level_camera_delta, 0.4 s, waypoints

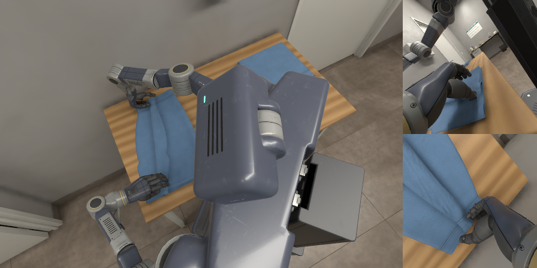R -326 961 671, 63 70 33, -62 71 -32, 49, tips 13 2 125, 19 62 125, 3 70 126, -14 77 124, -31 74 112. L -237 964 241, 56 77 29, -69 63 -35, 46, tips 14 -30 124, 21 -89 126, 4 -93 126, -12 -93 122, -27 -93 108. Base. Camera 1794, -6 89 45, 100 7 0

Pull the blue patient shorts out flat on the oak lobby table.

R503498499494500512547t502485498i503551496m501550496r503539495l503531490 L502499501495500510550t500560490i500484498m500486500r500487500l499488495 B500500499
